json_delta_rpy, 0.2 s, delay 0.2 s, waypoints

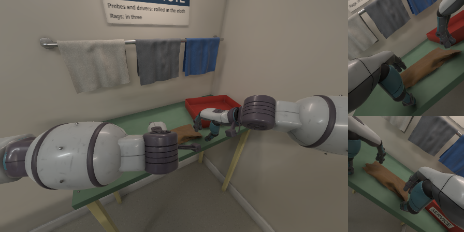R 655 -281 57, 25 8 -96, 92 29 26, 39, tips 21 28 154, 30 88 155, 6 88 154. L 658 -82 41, 35 -1 -94, -94 1 -35, 99, tips 21 2 154, 30 -117 155, 5 -118 154. Base. Head -17 33. Camera 266 -26 437, 80 -25 -54, -29 -96 0

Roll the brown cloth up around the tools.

{"right": {"position": {"x": 8.8, "y": 1.5, "z": 8.0}, "rotation": {"roll": 0.2, "pitch": -0.1, "yaw": 0.0}, "grip": 0.61, "thumb": {"thumb_x": -0.1, "thumb_y": -17.9, "thumb_z": 0.0}, "index": {"index_x": 0.0, "index_y": 17.0, "index_z": 0.0}, "middle": {"middle_x": 0.0, "middle_y": 17.4, "middle_z": 0.1}}, "left": {"position": {"x": -0.6, "y": -1.9, "z": 10.0}, "rotation": {"roll": 0.2, "pitch": 0.4, "yaw": -0.1}, "grip": 0.84, "thumb": {"thumb_x": 0.0, "thumb_y": 0.2, "thumb_z": 0.2}, "index": {"index_x": 0.1, "index_y": 0.5, "index_z": 0.4}, "middle": {"middle_x": -0.1, "middle_y": -0.2, "middle_z": -0.1}}, "base": {"forward": 0.2, "left": 0.4, "turn_left": 0.0}, "head": {"pan": -0.1, "tilt": -0.4}}
